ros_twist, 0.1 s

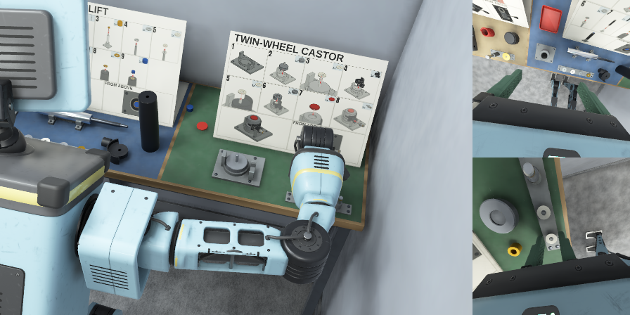R 437 -583 27, 0 -1 -100, -100 0 0, 28. L 512 261 317, 0 0 -100, 0 -100 0, 110. Base. Camera -435 -490 1175, 64 6 -77, 19 -98 8

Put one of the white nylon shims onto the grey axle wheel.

right_twist: {linear: {x: 0.000, y: 0.000, z: 0.000}, angular: {x: 0.00, y: 0.00, z: 0.00}}
right_gripper: {position: 0.018}
left_twist: {linear: {x: 0.000, y: 0.000, z: 0.000}, angular: {x: 0.00, y: 0.00, z: 0.00}}
left_gripper: {position: 0.110}
cmd_vel: {linear: {x: 0.000, y: 0.000}, angular: {z: 0.00}}
